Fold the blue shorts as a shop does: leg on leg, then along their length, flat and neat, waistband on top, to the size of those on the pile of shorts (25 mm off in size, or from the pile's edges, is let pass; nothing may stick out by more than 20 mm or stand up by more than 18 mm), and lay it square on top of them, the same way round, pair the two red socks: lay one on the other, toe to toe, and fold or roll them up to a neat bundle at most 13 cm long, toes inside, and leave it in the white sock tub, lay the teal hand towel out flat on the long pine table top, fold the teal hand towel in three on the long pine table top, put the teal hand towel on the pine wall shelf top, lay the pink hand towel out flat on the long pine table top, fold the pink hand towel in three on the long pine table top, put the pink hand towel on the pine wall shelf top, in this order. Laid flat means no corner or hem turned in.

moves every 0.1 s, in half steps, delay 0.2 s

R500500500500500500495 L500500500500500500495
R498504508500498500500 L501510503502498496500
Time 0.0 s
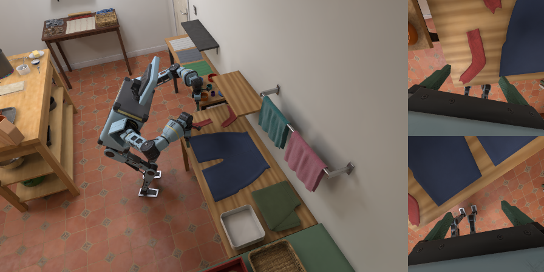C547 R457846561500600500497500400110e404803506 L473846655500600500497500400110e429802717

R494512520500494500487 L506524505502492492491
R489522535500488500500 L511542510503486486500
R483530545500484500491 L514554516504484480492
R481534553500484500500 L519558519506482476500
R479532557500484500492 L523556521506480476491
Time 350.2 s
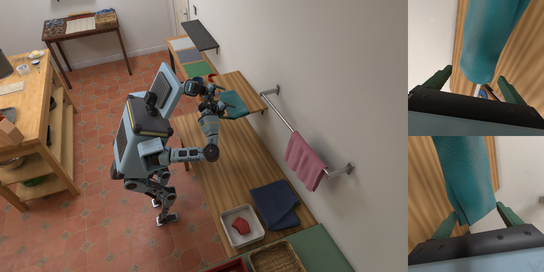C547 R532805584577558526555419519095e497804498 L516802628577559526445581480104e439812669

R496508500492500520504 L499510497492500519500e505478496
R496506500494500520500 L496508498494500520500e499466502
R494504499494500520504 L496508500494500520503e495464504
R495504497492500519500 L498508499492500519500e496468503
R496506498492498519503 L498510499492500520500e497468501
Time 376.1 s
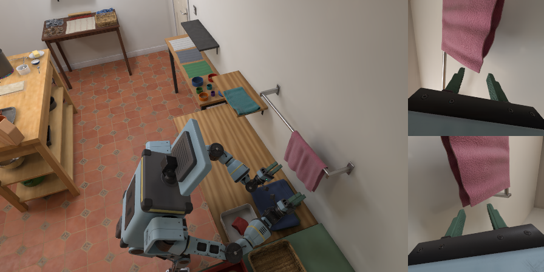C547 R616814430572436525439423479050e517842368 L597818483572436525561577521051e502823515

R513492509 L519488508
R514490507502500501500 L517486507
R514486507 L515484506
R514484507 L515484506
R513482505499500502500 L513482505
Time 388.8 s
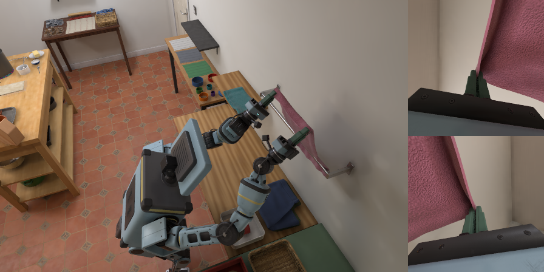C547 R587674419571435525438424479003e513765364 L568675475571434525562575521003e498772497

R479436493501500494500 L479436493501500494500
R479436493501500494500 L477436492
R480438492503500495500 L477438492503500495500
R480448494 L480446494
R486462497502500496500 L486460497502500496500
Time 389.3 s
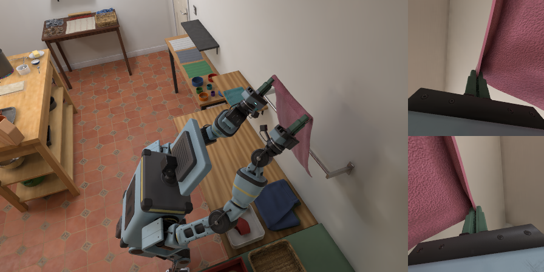C547 R582657417568431524434428477003e505754372 L562657473568430524566572523003e488757489

R495480497 L493480496
R501494498
L503500499
hold
hold
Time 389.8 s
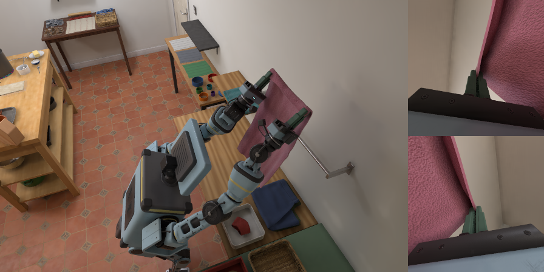C547 R580652417567430523433429477003e501750377 L560652472567429523567571523003e482751485

hold
L500500500
hold
hold
hold
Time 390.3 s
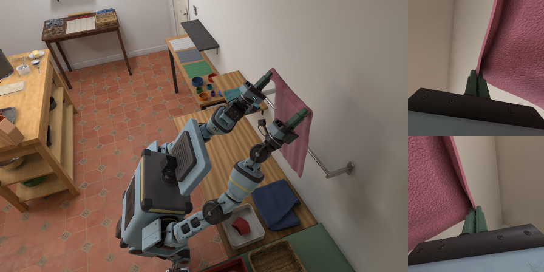C547 R580652417567430523433429477003e501750377 L560652472567429523567571523003e482751485

hold
hold
hold
hold
hold
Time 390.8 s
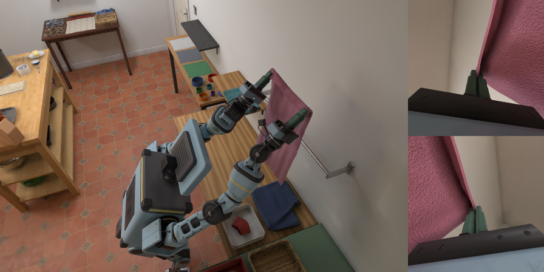C547 R580652417567430523433429477003e501750377 L560652472567429523567571523003e482751485

hold
hold
hold
hold
hold
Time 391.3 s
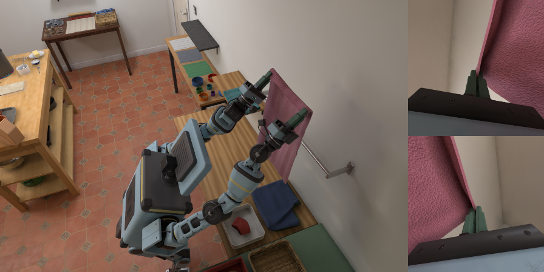C547 R580652417567429523433429477003e501750377 L560652472567429523567571523003e482751485

hold
hold
hold
hold
hold
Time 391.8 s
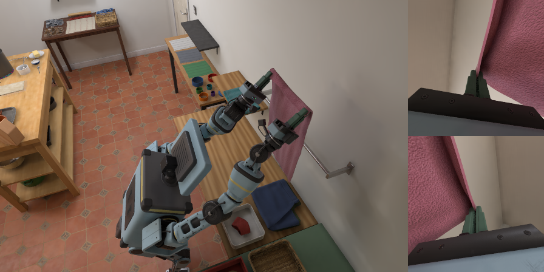C547 R580652417567429523433429477003e501750377 L560652472567429523567571523003e482751485

hold
hold
hold
hold
hold
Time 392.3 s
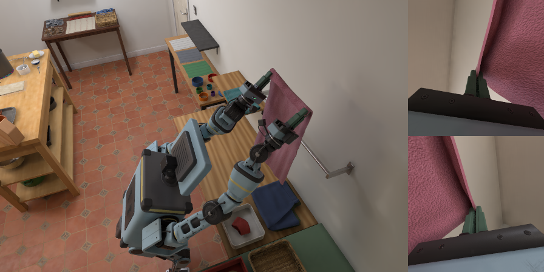C547 R580652417567429523433429477003e501750377 L560652472567429523567571523003e482751485

hold
hold
hold
hold
hold
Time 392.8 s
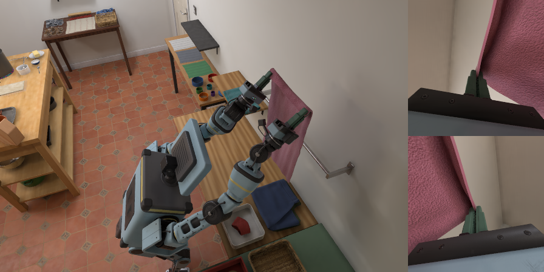C547 R580652417567429523433429477003e501750377 L560652472567429523567571523003e482751485

hold
hold
hold
hold
hold
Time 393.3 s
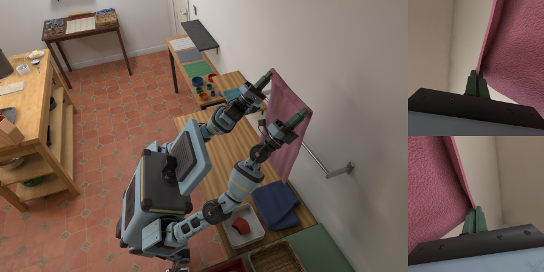C547 R580652417567429523433429477003e501750377 L560652472567429523567571523003e482751485

hold
hold
hold
R502516501499502502500 L504516505499502502500
R504534505499502506500 L510536507497502505500
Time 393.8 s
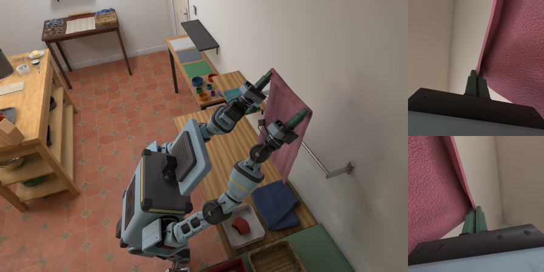C547 R580652417567430523433429477003e501750377 L560652472567429523567571523003e482751485

R509554509496502512500 L519556512496504512500
R510566512494504515500e520526449 L520568513495504513500
R508572511494506515500e516526452 L519572515494504515500
R507572513494504515500 L518572514494504515500e531550536
R510572512496504516500 L518572514496504516500
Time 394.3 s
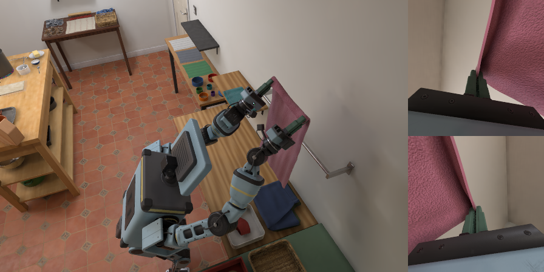C547 R581666419575438523441422482003e507757365 L564667475575438523560578518003e494765494

R510570512496504516500 L519572515495506518500
R510572512493504517500 L519572515493506517500
R508572511493504517500 L519572512494504515500
R508572511495506518500 L519572512494504515500
R511572510496506516500 L518572514495504518500
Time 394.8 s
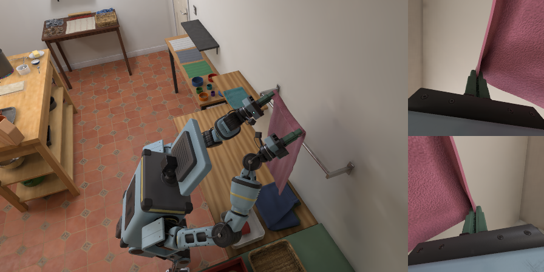C547 R584686422584451522452413487003e511764357 L569687479584450522548587512003e500779502

R510572512495504513500e507518483 L516572513496504516500
R508572511497504514500 L517572511495504513500
R507572508497504514500 L517572511496504512500
R509572509498504512500 L517572511498504512500
R509572509498504512500 L517574511498504512500
